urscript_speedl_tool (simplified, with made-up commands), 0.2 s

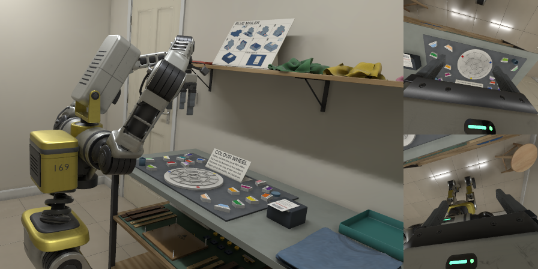R -63 147 1104, 0 100 0, 63 0 -77, 110. L -107 174 1431, 0 100 0, -63 0 77, 110. Base. Camera 598, 2 20 98, 100 -9 0

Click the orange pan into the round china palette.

right: speedl(in_tool([0.000, 0.000, 0.000, 0.00, 0.00, 0.00]), a=5)
right: rq_move(0)
left: speedl(in_tool([0.001, -0.003, -0.001, 0.00, 0.00, 0.00]), a=5)
left: rq_move(0)
set_base([0.128, -0.007, -0.49])
